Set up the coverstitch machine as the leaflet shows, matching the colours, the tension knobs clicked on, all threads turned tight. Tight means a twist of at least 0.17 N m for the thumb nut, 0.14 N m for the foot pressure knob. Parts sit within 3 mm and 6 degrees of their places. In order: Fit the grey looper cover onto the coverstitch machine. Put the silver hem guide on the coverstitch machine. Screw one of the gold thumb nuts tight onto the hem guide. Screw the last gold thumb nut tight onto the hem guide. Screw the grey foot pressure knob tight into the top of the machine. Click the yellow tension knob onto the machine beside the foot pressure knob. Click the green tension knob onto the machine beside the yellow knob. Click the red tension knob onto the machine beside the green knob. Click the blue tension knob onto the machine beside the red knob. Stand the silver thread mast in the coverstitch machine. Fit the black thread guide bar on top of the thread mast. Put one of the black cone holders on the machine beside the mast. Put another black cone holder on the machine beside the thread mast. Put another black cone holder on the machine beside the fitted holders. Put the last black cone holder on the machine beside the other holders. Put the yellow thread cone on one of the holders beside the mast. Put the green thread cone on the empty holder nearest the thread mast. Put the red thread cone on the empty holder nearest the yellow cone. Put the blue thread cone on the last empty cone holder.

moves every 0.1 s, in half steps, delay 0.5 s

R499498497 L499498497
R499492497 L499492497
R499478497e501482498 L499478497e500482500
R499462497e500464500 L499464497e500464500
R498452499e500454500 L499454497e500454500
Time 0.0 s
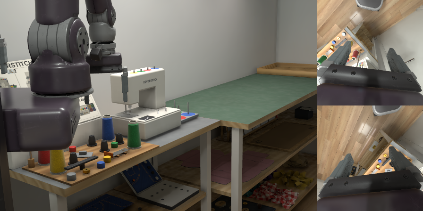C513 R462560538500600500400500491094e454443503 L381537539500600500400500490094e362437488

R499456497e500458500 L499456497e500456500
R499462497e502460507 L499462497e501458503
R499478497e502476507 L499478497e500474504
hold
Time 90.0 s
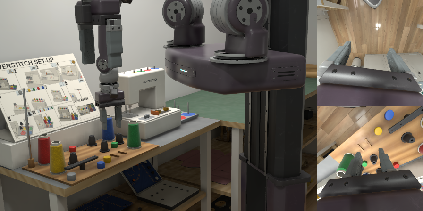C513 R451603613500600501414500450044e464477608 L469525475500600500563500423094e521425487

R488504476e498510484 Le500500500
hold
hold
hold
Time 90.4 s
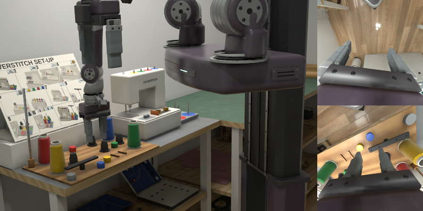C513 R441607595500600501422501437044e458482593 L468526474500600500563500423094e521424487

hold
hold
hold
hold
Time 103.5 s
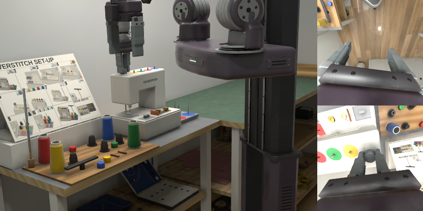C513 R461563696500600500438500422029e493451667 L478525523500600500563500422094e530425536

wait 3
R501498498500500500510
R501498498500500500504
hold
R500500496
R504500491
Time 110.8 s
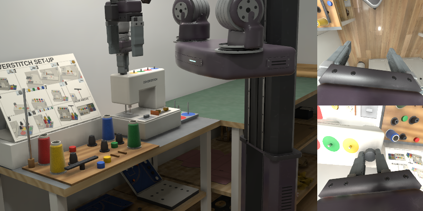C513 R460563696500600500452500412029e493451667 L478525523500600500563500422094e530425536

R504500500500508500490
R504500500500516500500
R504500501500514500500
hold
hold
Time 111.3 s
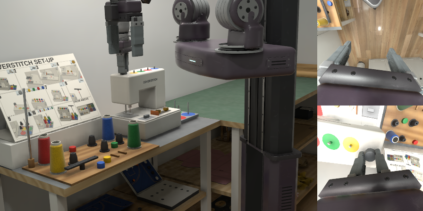C513 R460563696500600500468500405028e493451667 L478525523500600500563500422094e530425536

R504500501500510500500
R504500500500516500500
R504500500500514500500
hold
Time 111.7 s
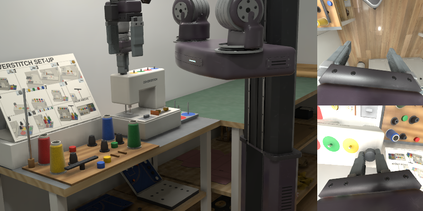C513 R460563696500600500462500408028e493451667 L478526523500600500563500422094e530425536

hold
R503498499500500500500
hold
hold
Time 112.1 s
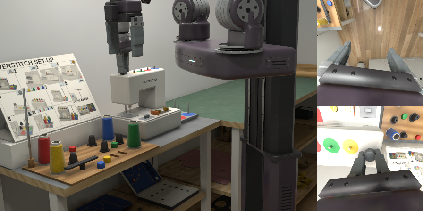C513 R460563696500600500456500410028e493451667 L478526523500600500563500422094e530425536

hold
R504498500500500500510
R504498500500500500508
hold
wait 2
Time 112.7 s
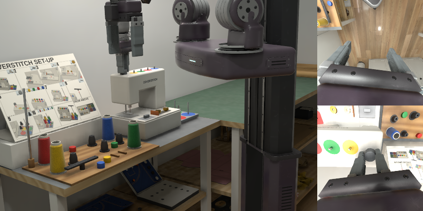C513 R460563696500600500455500411028e492451667 L478525523500600500563500422094e530425536

R501498498
hold
hold
hold
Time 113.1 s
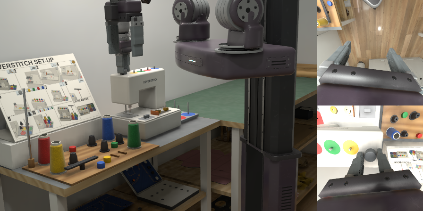C513 R461563696500600500455500411036e493451667 L478525523500600500563500422094e530425536

R504482500499502502500
R503466497
R503464486
R500470472500500500503
R495480451
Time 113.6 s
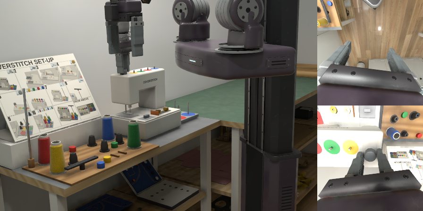C513 R460563696500600500455500411036e492451667 L478525523500600500563500422094e530425536

R492492431
R493512414
R491532407
R491548407
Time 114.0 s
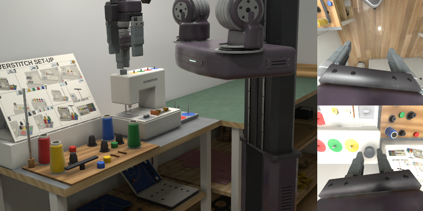C513 R461557694500600500454500411038e495447664 L478525524500600500563500422094e530425536

R492558409499502502500
R493562412
R495564412
R495564412497500501500
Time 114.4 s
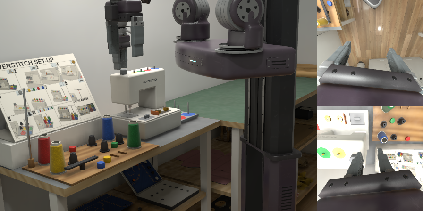C513 R458559677500600500454500411039e493445656 L478525523500600500563500422094e530425536

R494564414
R494564414
R496564417
R494564416
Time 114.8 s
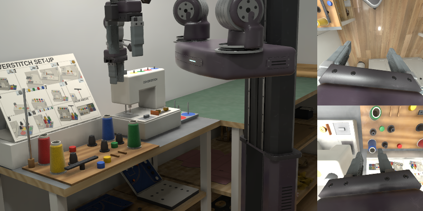C513 R456573657500600501453501412039e485452648 L478525523500600500563500422094e530425536

R494564414
R494566414499502502500
R496566417
R496566417
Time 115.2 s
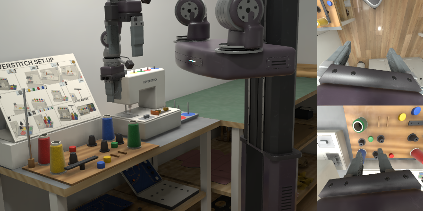C513 R455586641500600500453500412039e476462639 L478525523500600500563500422094e530425536

R495568419497500501500
R494570427
R496568438
R498558456
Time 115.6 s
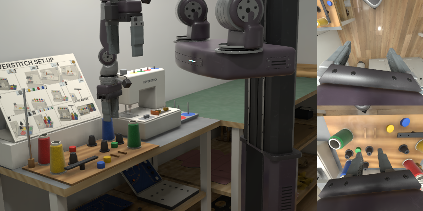C513 R453599624500600501452501412039e470474626 L478526523500600500563500422094e530424536

R499540476
R502522490
hold
hold
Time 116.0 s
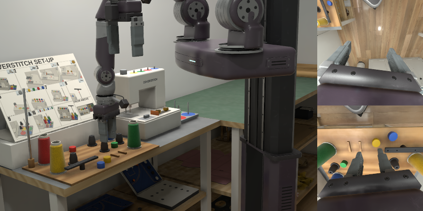C513 R451616607500600500452500412039e467489613 L478526523500600500563500422094e530424536

hold
hold
hold
R500500500
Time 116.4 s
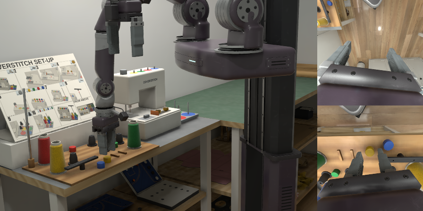C513 R451620605500600500452500412039e467495611 L478526523500600500563500422094e530424536

R499500502
hold
R502498501
hold
hold
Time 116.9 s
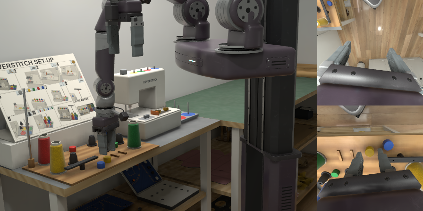C513 R451620605500600500452500412039e467495611 L478526523500600500563500422094e530424536

R504510501
R506520502
R508526501
R504526500
R502520501
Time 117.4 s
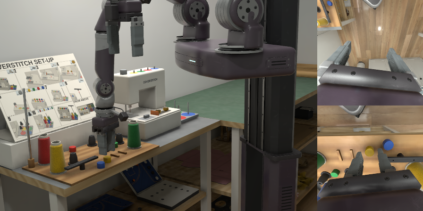C513 R451620605500600500452499412039e466495611 L478526523500600500563500422094e530424536

R502510501
R502504501
hold
hold
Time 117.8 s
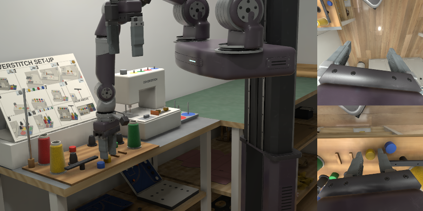C513 R452625605500600500452500412039e466500611 L478526523500600500563500422094e530424536

R502498501500500500461
hold
hold
hold
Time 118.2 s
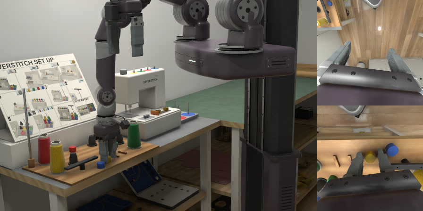C513 R452627605500600500452500412039e466502611 L478526523500600500563500422094e530424536

hold
hold
R503480503
R507462509
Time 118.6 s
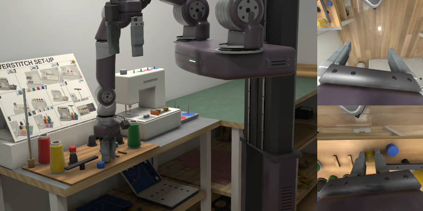C513 R452627605500600500452500412025e466502611 L478526523500600500563500422094e530424536

R512446524
R518436541500502500500
R521428557e522434549
R522428571501504498500
R524426578501506498500
R525428580501506498500
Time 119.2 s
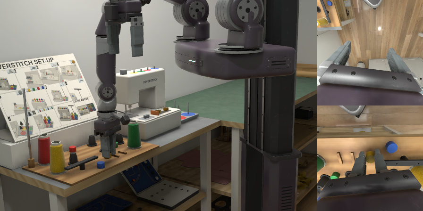C513 R453621607499600500452499412025e467495612 L478526523500600500563500422094e530424536

R523430580501504498500
R523432580501504498500
R525430580501506498500
R524430582
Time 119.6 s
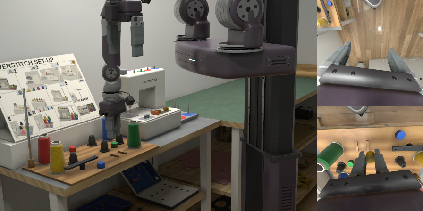C513 R457605621499600499450499413025e471479624 L478526523500600500563500422094e530424536

R524430582503504499500
R524430582503506499500
R524430582501506498500
R522432581501504498500
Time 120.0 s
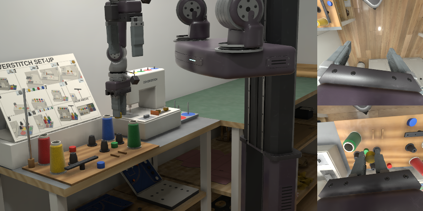C513 R462589640499600499447499415025e478465637 L478526523500600500563500422094e530424536

R522432583503504499500
R521434585503504499500
R521440591501506498500
R519448595501506498500
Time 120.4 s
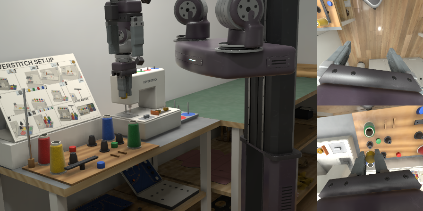C513 R467574657499600499444498417025e488453648 L478525523500600500563500422094e530424536

R515458600
R510468602503504499500
R505482598503504499500
R504494585503504499500
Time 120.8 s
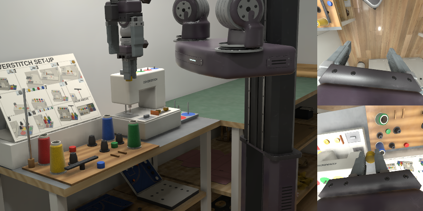C513 R470562673499600499441498419025e499444654 L478525523500600500563500422094e530424536

R502508563
R502516539
R502512518
hold
